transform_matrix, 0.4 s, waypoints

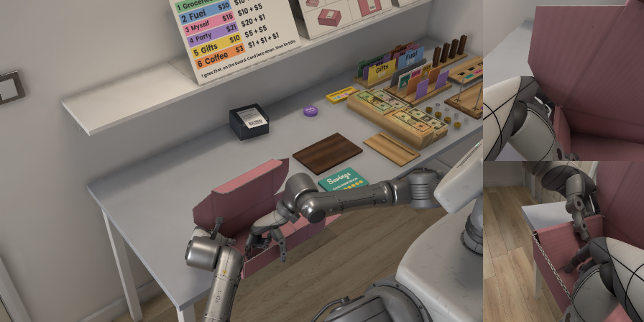R 575 40 25, -32 18 -93, 76 63 -14, 53, tips 11 5 133, 17 102 135, 7 47 80, -11 44 71. L 689 108 57, 7 -78 -62, -94 -26 23, 38, tips 13 -15 134, 16 -91 136, 7 -47 79, -11 -44 70. Base. Camera -199 664 1198, 63 -45 -63, -60 -80 -3
right matrix: -0.559 0.765 -0.319 0.575 0.757 0.628 0.178 0.040 0.337 -0.142 -0.931 0.025; gripper: 0.053; thumb: 0.011 0.005 0.133; index: 0.017 0.102 0.135; middle: 0.007 0.047 0.080; ring: -0.011 0.044 0.071
left matrix: 0.339 -0.938 0.067 0.689 -0.571 -0.262 -0.778 0.108 0.748 0.226 -0.624 0.057; gripper: 0.038; thumb: 0.013 -0.015 0.134; index: 0.016 -0.091 0.136; middle: 0.007 -0.047 0.079; ring: -0.011 -0.044 0.070
base: 0.000 0.000 0.000

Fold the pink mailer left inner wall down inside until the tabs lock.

right matrix: -0.545 0.760 -0.355 0.574 0.769 0.621 0.150 0.040 0.334 -0.191 -0.923 0.011; gripper: 0.060; thumb: 0.011 0.006 0.134; index: 0.012 0.118 0.131
left matrix: 0.461 -0.887 -0.009 0.693 -0.442 -0.220 -0.870 0.113 0.770 0.405 -0.494 0.067; gripper: 0.043; thumb: 0.012 -0.009 0.134; index: 0.016 -0.093 0.135; middle: 0.007 -0.047 0.081; ring: -0.011 -0.043 0.072
